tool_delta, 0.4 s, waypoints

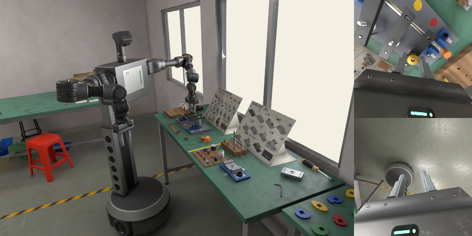R -326 592 1216, 0 100 0, -61 0 -79, 41. L 83 704 1960, 0 100 0, -71 0 70, 33. Base. Camera 810, -3 36 93, 100 7 0

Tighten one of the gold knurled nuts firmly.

R500500500500500502500 L499500500500500393500 B500500500
